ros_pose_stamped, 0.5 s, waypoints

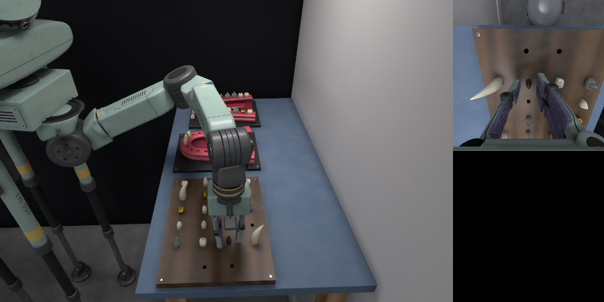R 708 -198 30, 0 0 -100, -99 -17 0, 30. Camera 770 -622 584, -12 80 -59, 99 14 -1
pose: {position: {x: 0.7081, y: -0.1983, z: 0.0297}, orientation: {x: 0.766, y: -0.643, z: -0.001, w: 0.001}}
gripper: {position: 0.0301}

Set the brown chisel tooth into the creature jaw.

pose: {position: {x: 0.7081, y: -0.1985, z: 0.0196}, orientation: {x: 0.766, y: -0.643, z: 0.000, w: 0.001}}
gripper: {position: 0.0008}
